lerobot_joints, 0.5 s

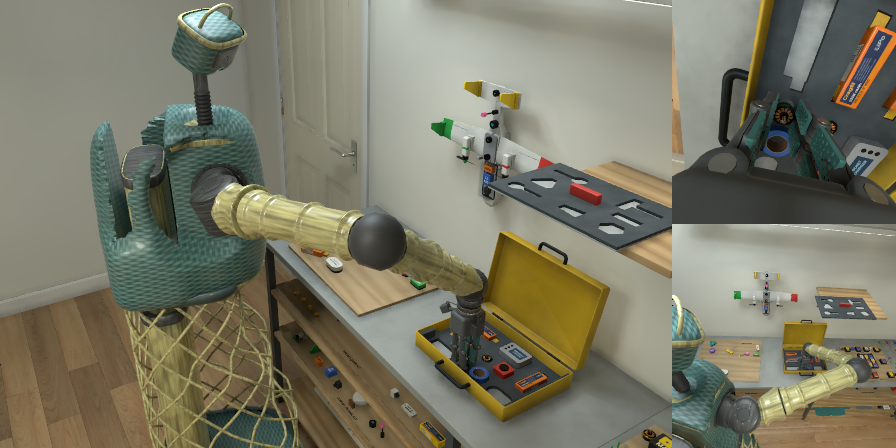R joints 111 56 36 104 -86 -53 -68, 683 -419 54, 0 -1 -100, 94 33 0, 25. Torso joints 792. Base. Camera 80 -1703 1188, 17 87 -46, 98 -20 -2
{"j1.pos": 111.3, "j2.pos": 55.9, "j3.pos": 36.3, "j4.pos": 103.9, "j5.pos": -86.1, "j6.pos": -53.0, "j7.pos": -68.1, "grip.pos": 23, "t1.pos": 791.5, "forward.pos": 0.0, "left.pos": 0.0, "turn_left.pos": 0.0}

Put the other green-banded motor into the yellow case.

{"j1.pos": 109.0, "j2.pos": 55.3, "j3.pos": 36.7, "j4.pos": 102.8, "j5.pos": -86.9, "j6.pos": -51.6, "j7.pos": -67.8, "grip.pos": 0, "t1.pos": 792.3, "forward.pos": 0.1, "left.pos": 0.0, "turn_left.pos": 0.0}
